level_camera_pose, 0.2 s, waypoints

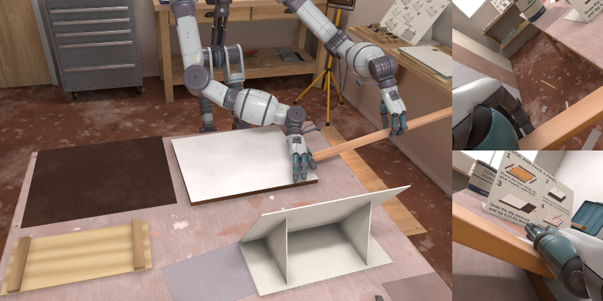R 308 953 1183, 5 89 -45, -20 -43 -88, 34, tips 71 129 91, 37 177 119, 7 189 125. L 675 811 1320, 17 99 1, -28 4 96, 28, tips 22 -32 153, 30 -81 154, 6 -81 154. Base. Camera 1678, 1 57 82, 100 -2 0
R577738546505589455480457412034t500500500i500500500m500500500 L669703580517599501472504596028t500500500i500500500m500500500 B500500500

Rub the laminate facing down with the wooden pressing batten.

R577745547497587451483452414036t505497501m500499501 L669703579517599502471503596013t506472491i499517495m500510496
